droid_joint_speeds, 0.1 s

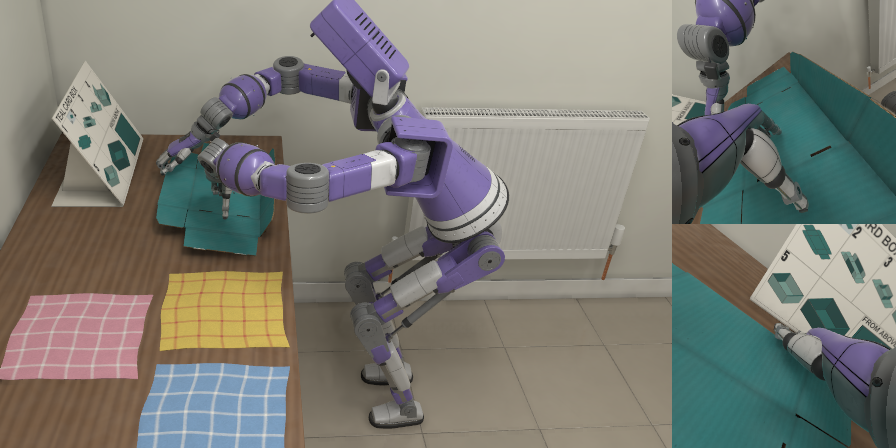R joints -52 145 80 83 61 -58 59, 682 -139 20, 0 0 -100, 100 0 0, 0, tips 64 95 80, 23 80 104, 5 84 111, -13 78 106. L joints 131 39 -99 89 121 -57 -49, 548 63 48, 0 0 -100, -1 100 0, 70, tips 15 12 123, 15 -102 125, 6 -43 74, -10 -40 66. Torso joints 268. Base. Camera 466 1730 1051, -11 -84 -54, -99 9 6

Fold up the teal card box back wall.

[0.00, 0.00, 0.00, 0.00, 0.00, 0.00, 0.00, 1.00, 0.000, 0.000, 0.000, 0.000, 0.000, 0.000, 0.000, 0.000, 0.000, 0.000, 0.000, 0.000, -0.01, 0.00, 0.01, -0.02, 0.00, -0.01, -0.01, 0.28, 0.000, 0.000, 0.000, 0.000, 0.000, 0.000, 0.000, 0.000, 0.000, 0.000, 0.000, 0.000, 0.000, 0.000, 0.000, 0.00]
